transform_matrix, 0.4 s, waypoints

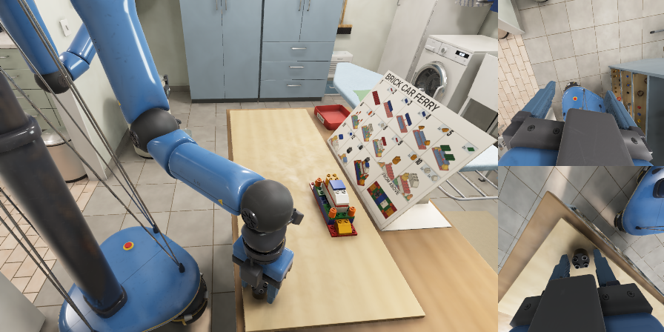R 9 -650 31, 0 0 -100, -5 100 0, 47. L 412 304 160, 21 6 -98, 34 -94 2, 94. Base. Camera -226 -781 531, 65 45 -61, 59 -81 2
right matrix: -0.999 -0.053 -0.001 0.009 -0.053 0.999 0.000 -0.650 0.001 0.000 -1.000 0.031; gripper: 0.047
left matrix: 0.916 0.345 0.206 0.412 0.341 -0.938 0.055 0.304 0.212 0.020 -0.977 0.160; gripper: 0.094
base: 0.000 0.000 0.000

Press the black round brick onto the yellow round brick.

right matrix: -0.999 -0.053 -0.001 0.009 -0.053 0.999 0.000 -0.650 0.001 0.000 -1.000 0.030; gripper: 0.000
left matrix: 0.916 0.345 0.205 0.412 0.341 -0.938 0.055 0.304 0.212 0.020 -0.977 0.160
